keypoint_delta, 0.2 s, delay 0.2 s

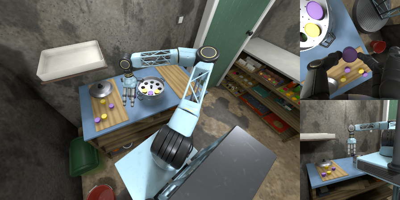R -134 705 587, 5 99 -15, -18 -14 -98, 42, tips 0 -35 176, 30 117 164, 0 31 178, -30 111 168. Camera 926, 0 80 61, 100 0 0

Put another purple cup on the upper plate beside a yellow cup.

R584505560498498487520501515t500502499i500501500m500496499r500500500
